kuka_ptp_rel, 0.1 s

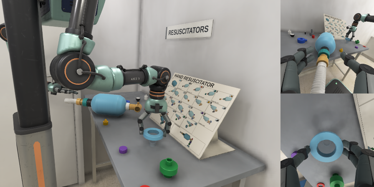R joints -23 5 112 5 -89 36, 290 -251 63, 0 2 -100, 83 -56 -1, 76, tips 0 -50 146, 12 43 146, -12 43 147. L joints -53 32 72 160 -76 -58, 125 313 124, 70 -71 -12, -69 -71 16, 66, tips 0 42 146, 12 -41 147, -12 -41 146. Torso joints 937. Base. Camera -156 -740 396, 58 77 -25, 81 -59 4

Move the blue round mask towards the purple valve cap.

R: GRIP(84.0)
R: SET_thumb({thumb_x 0.0, thumb_y -2.8, thumb_z -0.1})
R: SET_index({index_x 0.0, index_y 2.9, index_z 0.0})
R: SET_middle({middle_x 0.0, middle_y 2.9, middle_z 0.0})
L: GRIP(66.1)
